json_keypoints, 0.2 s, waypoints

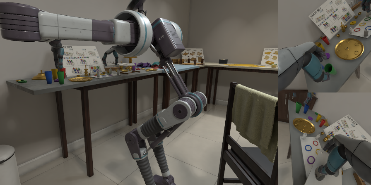R 600 -137 927, 7 -4 -100, 71 70 3, 62, tips 22 16 153, 34 98 155, 9 99 154. L 573 344 945, 0 1 -100, -94 34 0, 57, tips 21 -19 153, 34 -97 154, 9 -97 154. Base. Camera -550 932 1047, 60 -77 -24, -79 -61 0
{"right": {"points": [591.6, -132.9, 1046.2, 571.0, -166.1, 925.5, 629.4, -108.4, 927.7], "thumb": [21.6, 15.9, 153.4], "index": [33.8, 98.3, 154.7], "middle": [9.2, 98.5, 154.5]}, "left": {"points": [573.3, 342.9, 1065.0, 536.7, 356.5, 945.2, 609.2, 330.7, 944.8], "thumb": [21.3, -19.5, 153.0], "index": [34.0, -96.8, 154.5], "middle": [9.1, -96.8, 154.0]}, "base": [0.0, 0.0, 0.000]}

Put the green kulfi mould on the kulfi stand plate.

{"right": {"points": [590.9, -84.1, 1046.3, 583.8, -117.2, 926.3, 614.9, -57.3, 926.9], "thumb": [23.4, 46.2, 148.2], "index": [32.5, 82.4, 152.5], "middle": [8.0, 82.5, 150.6]}, "left": {"points": [573.7, 343.4, 1064.6, 537.5, 356.4, 944.5, 610.5, 330.5, 944.7], "thumb": [21.4, -18.7, 153.1], "index": [34.0, -97.0, 154.5], "middle": [9.1, -96.9, 154.0]}, "base": [-0.2, 0.3, 0.000]}
